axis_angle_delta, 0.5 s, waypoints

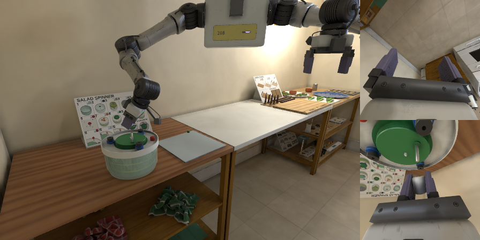R 473 -429 233, -6 -56 -83, 100 -1 -6, 25. L 445 270 445, 0 0 -100, 0 100 0, 94. Base. Camera 1171 -84 498, -93 -17 -32, -18 98 -1

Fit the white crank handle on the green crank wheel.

right position: -0.2 0.3 -0.7; rotation: -0.85 -0.07 -0.52 18.8; gripper: 0.0
left position: 0.0 0.0 0.0
base: 0.0 0.0 0.0
